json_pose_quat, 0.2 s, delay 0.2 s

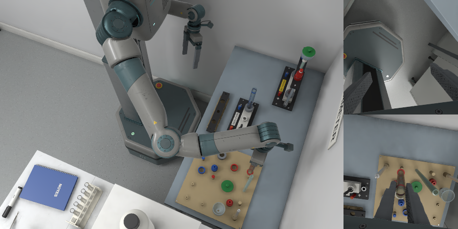R 686 -342 997, 1 0 -100, 1 -100 0, 21. L 200 116 837, 3 -39 -92, 71 -64 29, 128. Base. Camera 635 -850 2309, -24 38 -89, 91 41 -6
{"right": {"position": [0.686, -0.342, 0.997], "rotation": [0.001, 1.000, 0.004, 0.003], "gripper": 0.021}, "left": {"position": [0.200, 0.116, 0.837], "rotation": [0.187, 0.905, 0.378, -0.062], "gripper": 0.128}, "base": [0.000, 0.000, 0.000]}

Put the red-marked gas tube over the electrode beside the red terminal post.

{"right": {"position": [0.610, -0.286, 1.045], "rotation": [0.002, 1.000, 0.004, 0.001], "gripper": 0.000}, "left": {"position": [0.199, 0.116, 0.837]}}
